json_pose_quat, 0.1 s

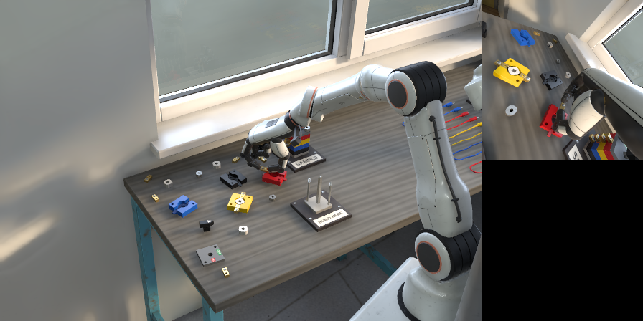R 688 -125 23, 3 -4 -100, 94 34 1, 10, tips 24 44 155, 26 86 157, 9 64 89, -14 60 80, -31 59 72. Base. Camera -245 1021 1128, 54 -60 -59, -74 -67 0
{"arm": {"position": [0.688, -0.125, 0.023], "rotation": [0.023, 0.573, 0.819, -0.010], "gripper": 0.010, "thumb": [0.024, 0.044, 0.155], "index": [0.026, 0.086, 0.157], "middle": [0.009, 0.064, 0.089], "ring": [-0.014, 0.060, 0.080], "little": [-0.031, 0.059, 0.072]}, "base": [0.000, 0.000, 0.000]}

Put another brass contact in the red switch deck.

{"arm": {"position": [0.687, -0.125, 0.020], "rotation": [0.022, 0.573, 0.819, -0.009], "gripper": 0.000, "thumb": [0.025, 0.055, 0.151], "index": [0.027, 0.076, 0.153]}}
